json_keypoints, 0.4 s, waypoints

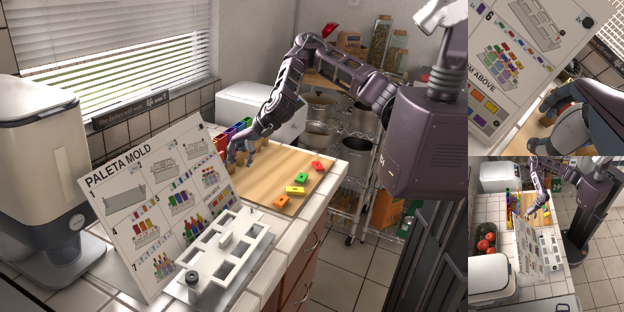R 469 -167 128, 3 8 -100, 93 -37 0, 35, tips 13 16 104, 20 63 105, 5 64 106, -8 34 56, -18 33 50. Base. Camera 473 739 643, 2 -88 -48, -100 -4 3
{"arm": {"points": [465.4, -176.1, 247.7, 443.6, -156.6, 128.1, 494.7, -176.8, 128.1], "thumb": [12.6, 15.7, 104.4], "index": [19.7, 63.0, 105.2], "middle": [4.9, 63.5, 105.5], "ring": [-8.4, 33.5, 55.9], "little": [-18.1, 33.2, 50.1]}, "base": [0.0, 0.0, 0.000]}

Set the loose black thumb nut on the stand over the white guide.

{"arm": {"points": [453.6, -92.4, 197.3, 424.7, -64.4, 80.9, 480.0, -61.9, 80.9], "thumb": [12.7, 15.5, 104.4], "index": [19.5, 63.5, 105.2], "middle": [4.9, 62.5, 105.5], "ring": [-8.5, 33.4, 55.9], "little": [-17.9, 33.2, 50.2]}}
